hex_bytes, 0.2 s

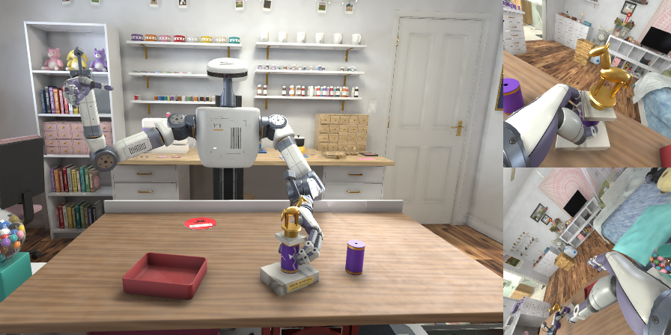R -491 -28 982, 88 20 -43, -46 18 -87, 96, tips 15 -12 123, 21 106 124, 4 106 125, -13 107 122, -28 104 102. L 105 364 707, -58 59 -56, -69 0 72, 37, tips 14 -21 124, 21 -72 126, 4 -73 125, -13 -67 121, -27 -67 109. Base. Camera 439, 0 21 98, 100 -2 0

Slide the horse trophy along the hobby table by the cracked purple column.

80080080080080080000080080080080080080080080080080080080080080080081A7CE83280C802805C5D8008008008017F28067FA7F4804800800800800800800800800800
